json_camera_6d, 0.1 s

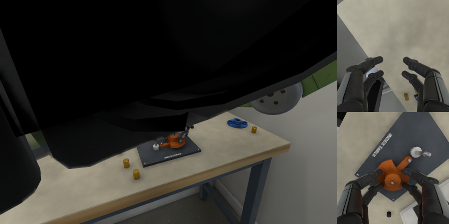R 25 100 633, 4 93 37, -91 -13 40, 43, tips 19 -29 146, 18 29 147, -18 29 147, -18 -29 146. L -346 129 413, 4 93 37, 14 -37 92, 43, tips 18 30 146, 18 -30 146, -18 -30 146, -18 30 146. Base. Camera 1183, -3 -93 -37
{"right": {"position": [0.025, 0.100, 0.633], "rotation": [-0.421, 0.350, -0.837, -0.906, -0.125, 0.404], "gripper": 0.043, "thumb": [0.019, -0.029, 0.146], "index": [0.018, 0.029, 0.147], "middle": [-0.018, 0.029, 0.147], "ring": [-0.018, -0.029, 0.146]}, "left": {"position": [-0.346, 0.129, 0.413], "rotation": [-0.989, -0.017, 0.145, 0.141, -0.369, 0.919], "gripper": 0.043, "thumb": [0.018, 0.030, 0.146], "index": [0.018, -0.030, 0.146], "middle": [-0.018, -0.030, 0.146], "ring": [-0.018, 0.030, 0.146]}, "base": [0.000, 0.000, 0.000]}

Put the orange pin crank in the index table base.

{"right": {"position": [0.024, 0.089, 0.629], "rotation": [-0.421, 0.350, -0.837, -0.906, -0.125, 0.404], "gripper": 0.042, "thumb": [0.019, -0.029, 0.146], "index": [0.018, 0.029, 0.146], "middle": [-0.018, 0.029, 0.146], "ring": [-0.018, -0.029, 0.146]}, "left": {"position": [-0.346, 0.129, 0.413], "rotation": [-0.989, -0.017, 0.145, 0.141, -0.369, 0.919], "gripper": 0.044, "thumb": [0.018, 0.030, 0.146], "index": [0.018, -0.030, 0.147], "middle": [-0.018, -0.030, 0.147], "ring": [-0.018, 0.030, 0.147]}, "base": [0.000, 0.000, 0.000]}
